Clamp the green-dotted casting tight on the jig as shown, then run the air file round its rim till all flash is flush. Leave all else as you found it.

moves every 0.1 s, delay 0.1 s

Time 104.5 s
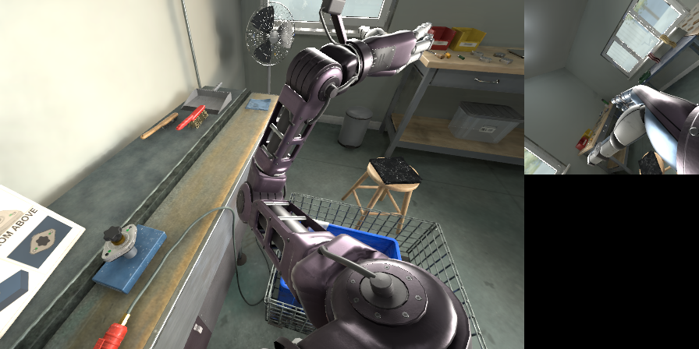C543 R590518343559488579580494440081t512490603i518589604m503590605r490590602l477585587e523590320 E474544

E658505
E642505
E618504
E589503
E556502
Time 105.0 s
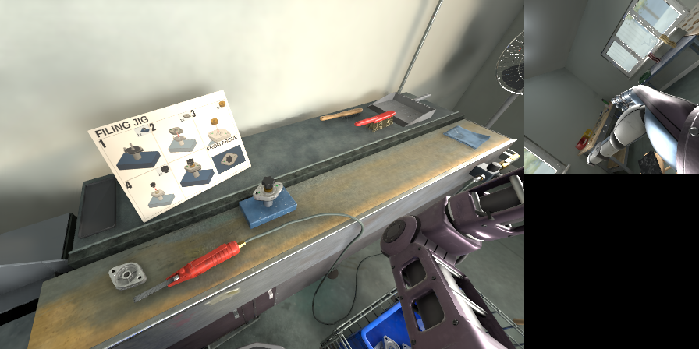C545 R643518257597488520520494402081t512490603i518589604m503590605r490590602l477585587e577589284 E516545

hold
hold
hold
hold
hold
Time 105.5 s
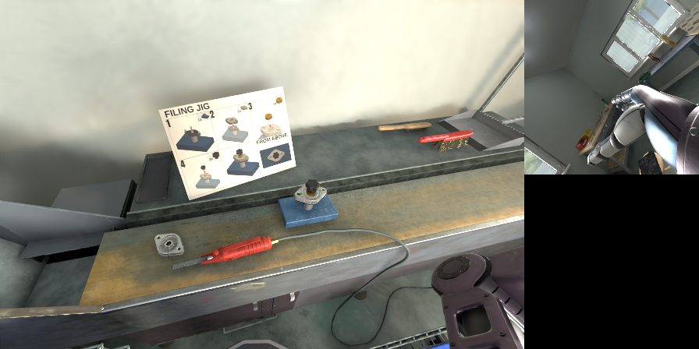C545 R645518243599488510510494401081t512490603i518589604m503590605r490590602l477585587e582589276 E522545

hold
R496496513498495497500e500506497
R494493527495490494500e500511493
R492492538493487492500e500515489
R491493541493485491500e498515490
R490496544493483492500e494515494
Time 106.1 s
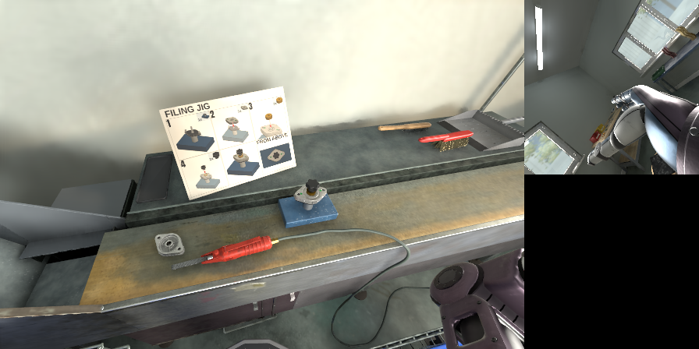C545 R642515259593479530527484405081t512490603i518589604m503590605r490590602l477585587e582594273 E522545

R488497546493482492500e492514496
R485499546493483493500e496514492
R483501545492482493500e498514489
R482503546492482494500e501514486
R480504546492481494500e500512488
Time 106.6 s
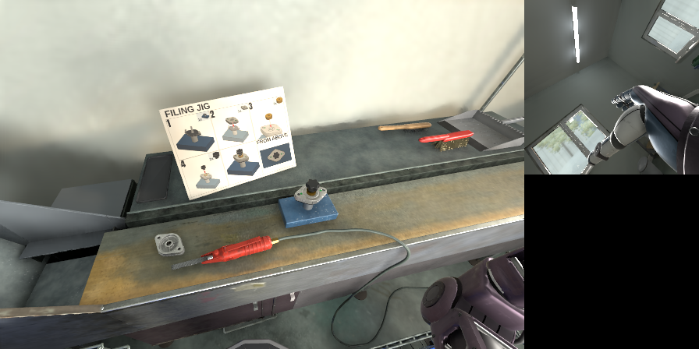C545 R634515283577475558550468420081t512490603i518589604m503590605r490590602l477585587e580601270 E522545

R478507545492482495500e498511491
R475508544492481495500e495511493
R473510544492481496500e495510494
R471511542492482496500e495509494
R470513541491482496500
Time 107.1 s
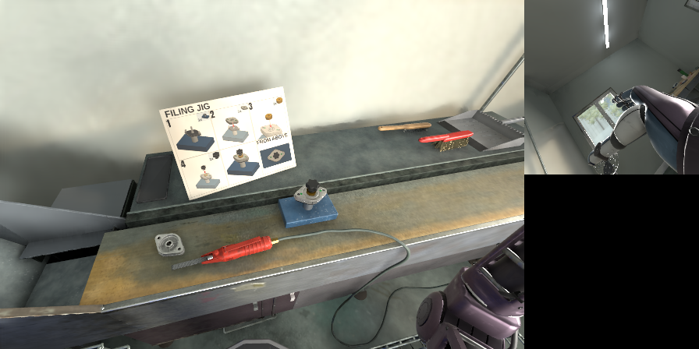C545 R620520305553479582569454444081t512490603i518589604m503590605r490590602l477585587e577606266 E522545

R468514539491482496500
R466516537491481497500
R464517536491481497500e499507492
R463517534490482497500e501505492
R462518532490482497500e501504493
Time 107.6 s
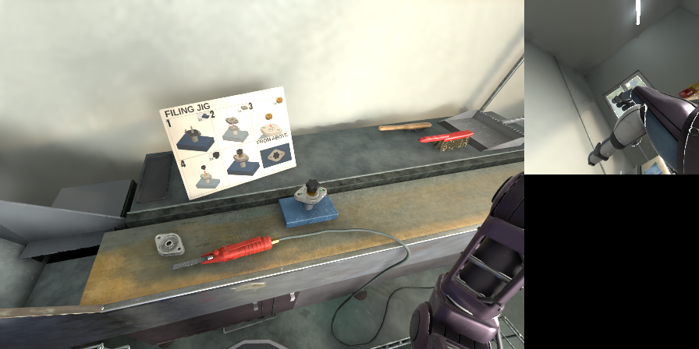C545 R604528322527490596578445472081t512490603i518589604m503590605r490590602l477585587e576610263 E522545

R460519529490482497500e496506496
R459520527490482496500
R457520525490483496500
R457521523490483496500
R456522520489483496500
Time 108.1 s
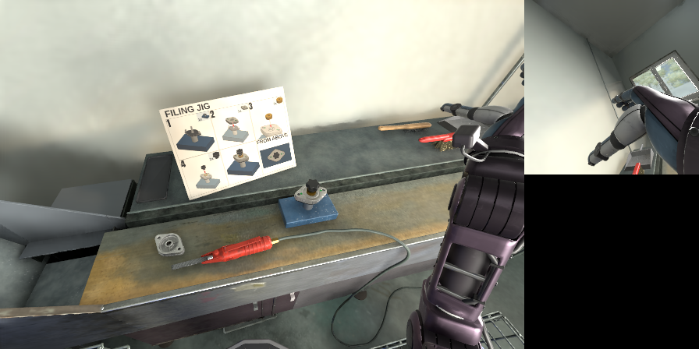C545 R583539335498506600578438506081t512490603i518589604m503590605r490590602l477585587e573612262 E522545

R459521517490484495500
R473514510493489497500
hold
R498500500
hold
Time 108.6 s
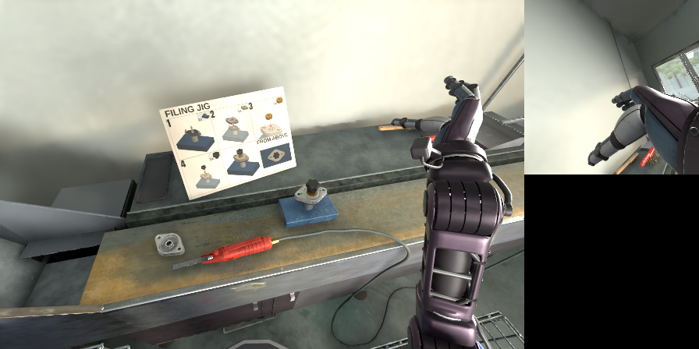C545 R572545340483516597573436523081t512490603i518589604m503590605r490590602l477585587e574613260 E522545

hold
R481508504496494497500e505499497
R465518509492488495500e506499496
R455523511490484494500e505499497
R453524509490483494500e504499498
R453525507490482494500e505498499
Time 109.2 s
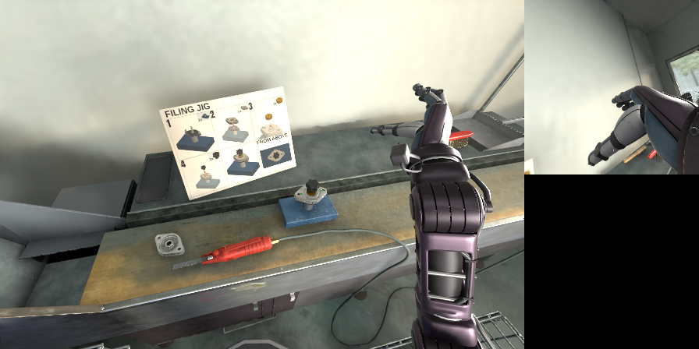C545 R556554343467529590562435544081t512490603i518589604m503590605r490590602l477585587e576612260 E522545

R453525504490482494500e504498500
R453526502491482495500e503498501
R453526500491483495500e502498501
R454528499490483495500
R454528497490482494500
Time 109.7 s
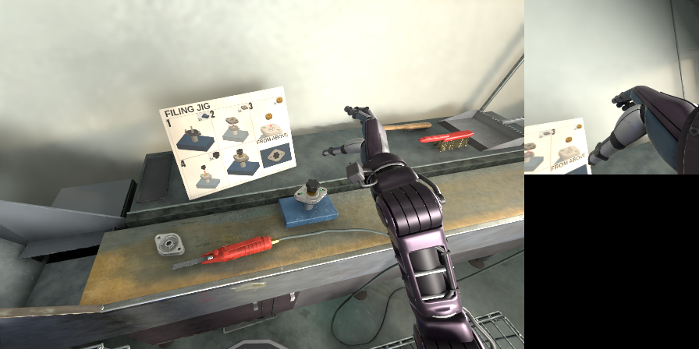C545 R535566343449544574543439566081t512490603i518589604m503590605r490590602l477585587e576611260 E522545

R455529494490482495500
R456530492490482495500
R457532489489483495500
R459533488489483495500
R461535486488484495500
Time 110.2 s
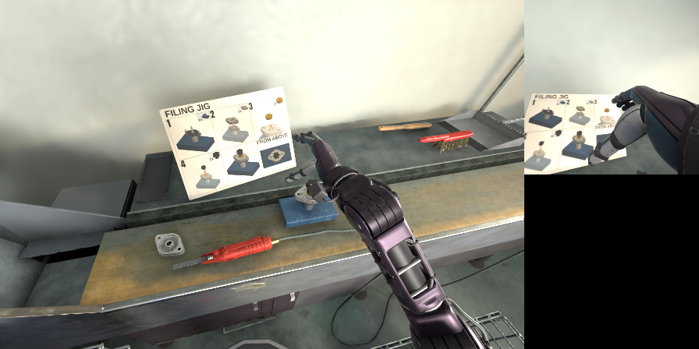C545 R511584338434561544512451586081t512490603i518589604m503590605r490590602l477585587e576611262 E522545

R464536485488484496500
R466538483487485496500
R470540481486485495500
R473542480485486494500
R478543480485488494500
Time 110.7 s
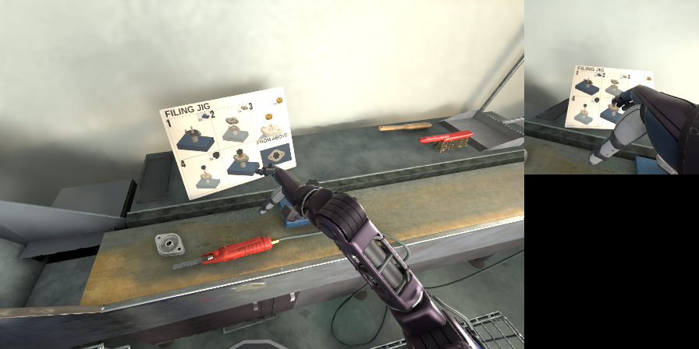C545 R497601329432572515488469594081t512490603i518589604m503590605r490590602l477585587e574611263 E522545

R484542481485490495500
R489538483487492495500
R494532486489495496500
R497526489491497496500
R499521491492498496500
